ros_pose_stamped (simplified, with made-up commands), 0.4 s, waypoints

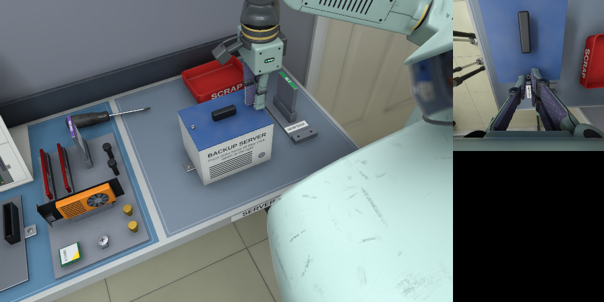R 574 -15 132, 0 0 -100, 100 -7 0, 9. Camera 104 249 611, 60 -24 -77, -42 -91 -4
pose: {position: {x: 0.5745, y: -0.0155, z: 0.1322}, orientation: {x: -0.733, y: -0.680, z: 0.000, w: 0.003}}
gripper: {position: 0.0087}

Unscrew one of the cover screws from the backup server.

pose: {position: {x: 0.5796, y: -0.0136, z: 0.1323}, orientation: {x: -0.356, y: -0.935, z: 0.002, w: 0.002}}
gripper: {position: 0.0000}
